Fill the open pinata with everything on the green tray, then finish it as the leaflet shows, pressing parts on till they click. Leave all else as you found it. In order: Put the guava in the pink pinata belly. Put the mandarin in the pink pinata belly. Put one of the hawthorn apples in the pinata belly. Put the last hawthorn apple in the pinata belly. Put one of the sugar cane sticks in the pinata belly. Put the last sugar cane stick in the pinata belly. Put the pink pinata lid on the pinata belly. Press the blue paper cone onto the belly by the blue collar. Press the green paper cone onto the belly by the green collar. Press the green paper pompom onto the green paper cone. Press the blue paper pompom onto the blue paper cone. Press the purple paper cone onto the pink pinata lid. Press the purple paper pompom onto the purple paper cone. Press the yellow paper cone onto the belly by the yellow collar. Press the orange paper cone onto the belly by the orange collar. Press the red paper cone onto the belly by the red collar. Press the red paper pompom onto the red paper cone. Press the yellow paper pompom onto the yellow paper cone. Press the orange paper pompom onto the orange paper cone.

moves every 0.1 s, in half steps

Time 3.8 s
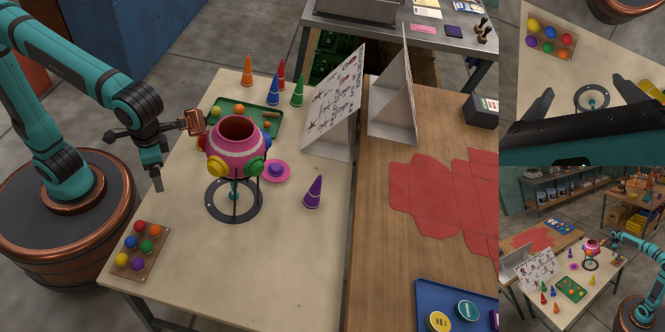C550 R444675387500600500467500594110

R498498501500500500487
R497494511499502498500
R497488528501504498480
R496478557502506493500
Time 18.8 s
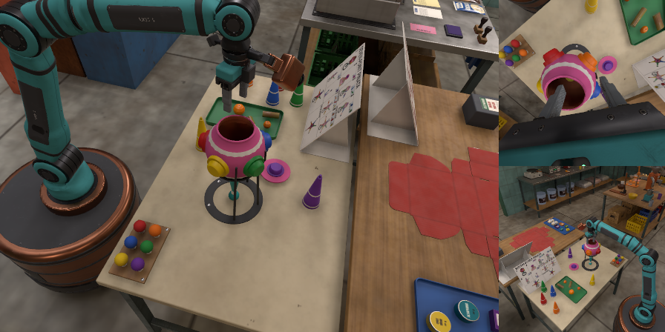C550 R496640424500600499553501585065

R499542647498506501500
R501560640500506500500
R502572634500506500500
R502584628502506499500
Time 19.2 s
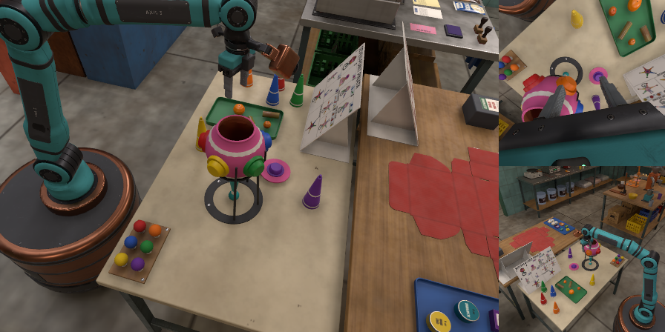C550 R497648446500600498556502583065

R501592624502506499500
R504600619502506499500
R505604614502506499500
R506608610
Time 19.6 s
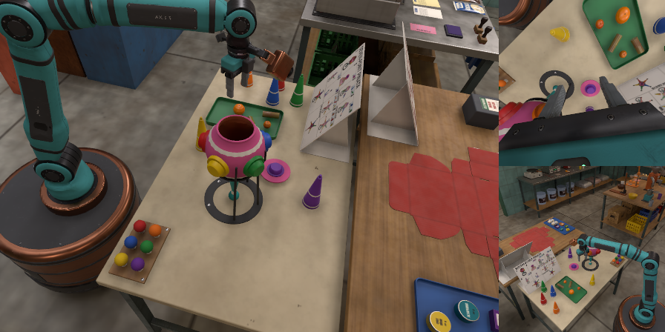C550 R498663464499600498559502581065

R507610606502504499500
R507612606502504499500
R507614606502506499500
R507612608502506499500
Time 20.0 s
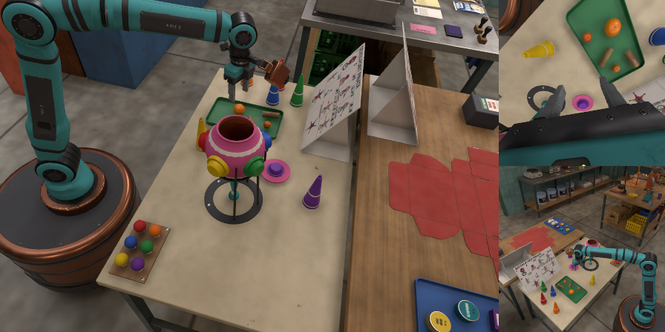C550 R499681481499600498561502579065

R507610608504506499500
R506606610504506499500
R504604613
R502596611502506499500
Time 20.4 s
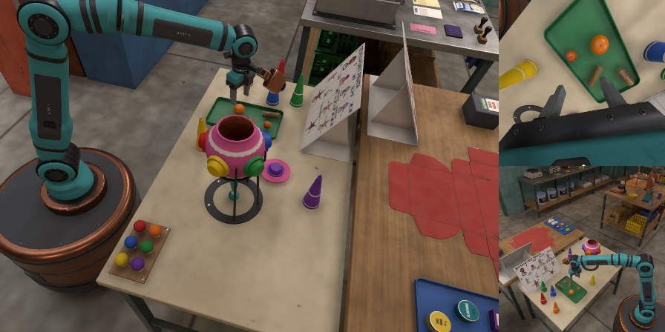C550 R500698497499600500563501578065

R498588606
R498572589
R498554571501504498500
R496532542
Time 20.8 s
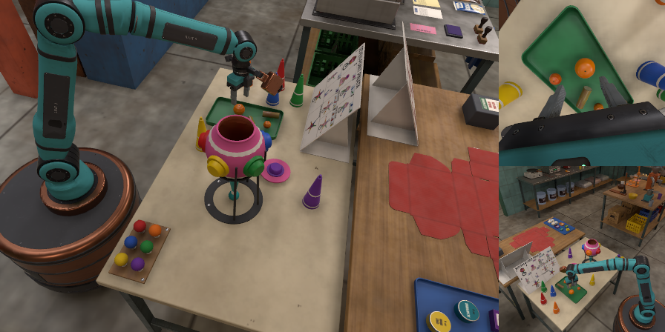C550 R501709511499600500565501576065

hold
hold
R499498502
hold
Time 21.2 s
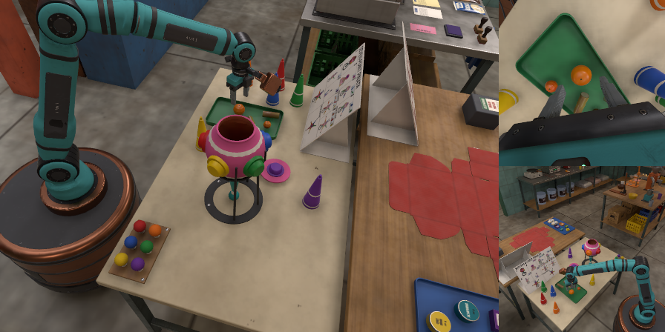C550 R500712515500600500566500576065

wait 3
R499498498
hold
R499498496
hold
hold
